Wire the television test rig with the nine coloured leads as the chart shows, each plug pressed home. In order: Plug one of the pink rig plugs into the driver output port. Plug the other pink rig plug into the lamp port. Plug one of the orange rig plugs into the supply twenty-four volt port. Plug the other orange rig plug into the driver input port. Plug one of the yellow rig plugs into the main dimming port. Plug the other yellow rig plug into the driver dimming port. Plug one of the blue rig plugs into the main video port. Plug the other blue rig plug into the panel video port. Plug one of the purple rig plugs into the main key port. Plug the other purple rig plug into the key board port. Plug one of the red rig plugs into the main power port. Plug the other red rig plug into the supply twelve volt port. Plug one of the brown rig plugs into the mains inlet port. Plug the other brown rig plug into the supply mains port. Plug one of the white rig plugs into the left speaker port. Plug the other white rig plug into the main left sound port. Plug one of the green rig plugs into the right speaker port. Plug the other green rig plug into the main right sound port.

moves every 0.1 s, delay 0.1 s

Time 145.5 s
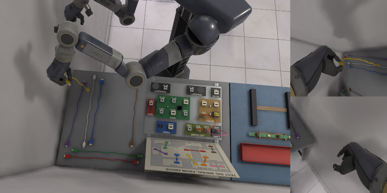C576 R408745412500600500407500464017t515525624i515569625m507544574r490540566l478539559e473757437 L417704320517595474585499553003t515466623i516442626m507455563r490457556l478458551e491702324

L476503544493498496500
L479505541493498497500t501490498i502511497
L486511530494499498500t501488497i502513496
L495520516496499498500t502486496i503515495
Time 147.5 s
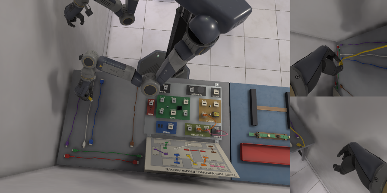C576 R408745412500600500407500464017t515525624i515569625m507544574r490540566l478539559e473757437 L430758311527589464581500559003t515466624i516442626m507455563r490457556l478458551e509733323

L501500501
L501500501
L503501498
L510508488
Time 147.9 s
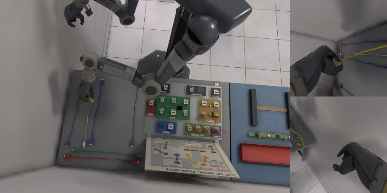C576 R408746412500600500407500464017t515525624i515569625m507544574r490540566l478539559e473757437 L430758311527589464581500559003t515466624i516442626m507455563r490457556l478458551e510734323

L518515479500499500500
L522517474
L522516474
L521512475500499500500
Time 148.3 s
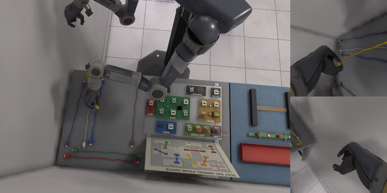C576 R408745412500600500407500464017t515525624i515569625m507544574r490540566l478539559e473757437 L437765301527589464580500560003t515466624i516442626m507455563r490457556l478458551e517739321

L521508475
L521505475499499500500e521506492
L522503475
L522502474500499500500
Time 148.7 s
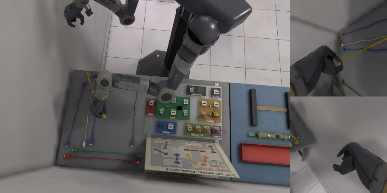C576 R408745412500600500407500464017t515525624i515569625m507544574r490540566l478539559e473757437 L446768290527589464579500561003t515466624i516442626m507455563r490457556l478458551e528743318

L521503474
L521503475500499500500
L521503475
L521503475500499500500
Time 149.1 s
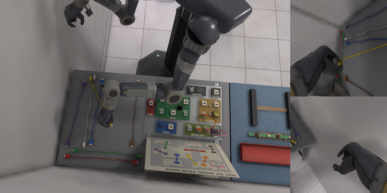C576 R408745412500600500407500464017t515525624i515569625m507544574r490540566l478539559e473757437 L456770279528589465578500562003t515466624i516442626m507455563r490457556l478458551e536746317

L521503475
L521503475500499500500
L521502475e515501497
L522503475499499500500e515501497
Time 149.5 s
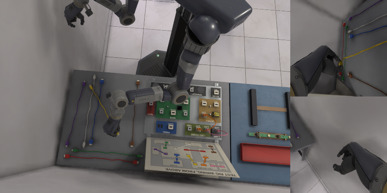C576 R408745412500600500407500464017t515525624i515569625m507544574r490540566l478539559e473757437 L465772268529589465577500563003t515466624i516442626m507455563r490457556l478458551e543748318

L521503475
L521503475500499500500
L521502475
L521503476500499501500
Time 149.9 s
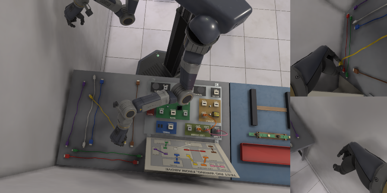C576 R408745412500600500407500464017t515525624i515569625m507544574r490540566l478539559e473757437 L475773256529589466577500564003t515466624i516442626m507455563r490457556l478458551e549748317

L519503477
L515501483500499500500
L510500489
L505500495
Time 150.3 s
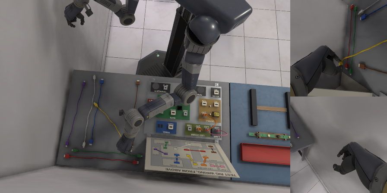C576 R408745412500600500407500464017t515525624i515569625m507544574r490540566l478539559e473757437 L482774247529589466576500565003t515466624i516442626m507455563r490457556l478458551e553749317

hold
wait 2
L501499501
R501500502 L499499502 B500500501
R501500506500501500500 L496499504 B501501503
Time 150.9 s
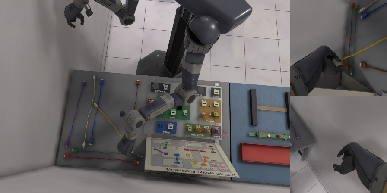C576 R408745412500600500407500464017t515525624i515569625m507544574r490540566l478539559e473757437 L483774246529589466576500565003t515466624i516442626m507455563r490457556l478458551e554749317

R501499511500502500500 L492499507500501500500 B501502507
R501499514500502500500 L488500509500503500500 B502503511
R501500518500503500500 L485500511500503500500 B502504514
R501500522500503500500 L482499513500503500500e493496495 B503505516
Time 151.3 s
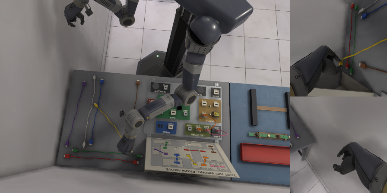C576 R408745412500600500407500464017t515525624i515569625m507544574r490540566l478539559e473757435 L482774247529589466576500565003t515466624i516442626m507455563r490457556l478458551e554748316

R502499524500503500500 L480499515500504500500 B503505518
R502499526500504500500 L478499516500504500500 B503505520
R501500527500505500500 L476500518500504501500 B504506521
R501500527500504500500 L477499518500505501500 B504506521
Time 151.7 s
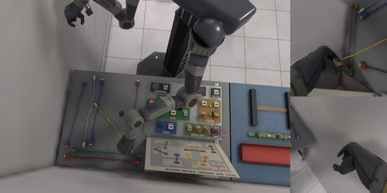C576 R408745413500600500407500464017t515525624i515569625m507544574r490540566l478539559e473757431 L482774247530589466576500565003t515466624i516442626m507455563r490457556l478458551e556747312

R502500526500504500500 L478499516500505500500 B503506521
R502499525500504500500 L479499515500504500500t501492498i502511497 B503505520
R502499523500504500500 L482499515500503500500 B503505517
R501500519500503500500 L484499513500503500500 B503504515
